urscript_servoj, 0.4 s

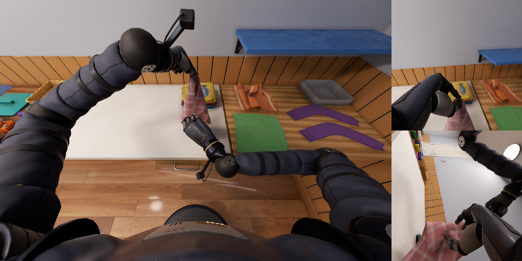R joints 50 36 -91 131 139 61 -137, 468 13 970, 91 8 -41, 19 79 59, 22, tips 15 21 124, 15 73 125, 7 44 74, -10 40 66, -21 39 60. L joints 78 31 -58 119 44 -85 97, 547 5 1137, 24 -56 -79, -97 -20 -15, 0, tips 15 -40 123, 17 -53 125, 6 -45 63, -10 -43 56, -22 -42 51. Torso joints 675. Base. Head 0 53. Camera 124 0 1378, 60 0 -80, 0 -100 0
servoj([0.8709, 0.6362, -1.5825, 2.2905, 2.4285, 1.0719, -2.3846]) # right
rq_move(196) # right
set_thumb([0.015, 0.021, 0.124]) # right
set_index([0.015, 0.073, 0.125]) # right
set_middle([0.007, 0.044, 0.074]) # right
set_ring([-0.010, 0.040, 0.066]) # right
set_little([-0.021, 0.039, 0.060]) # right
servoj([1.3537, 0.5338, -1.0128, 2.0743, 0.7666, -1.4793, 1.6981]) # left
rq_move(255) # left
set_thumb([0.015, -0.040, 0.123]) # left
set_index([0.017, -0.053, 0.125]) # left
set_middle([0.006, -0.045, 0.063]) # left
set_ring([-0.010, -0.043, 0.056]) # left
set_little([-0.022, -0.042, 0.051]) # left
set_torso([0.675])
set_base([0.000, 0.000, 0.0000])
set_head([-0.0016, 0.9306])

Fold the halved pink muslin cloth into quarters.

servoj([0.9089, 0.4545, -1.5685, 2.2544, 2.6005, 1.3729, -2.6357]) # right
set_little([-0.021, 0.039, 0.059]) # right
rq_move(254) # left
set_thumb([0.016, -0.050, 0.120]) # left
set_index([0.019, -0.041, 0.120]) # left
set_middle([0.006, -0.044, 0.063]) # left
set_base([0.000, 0.000, 0.0001])
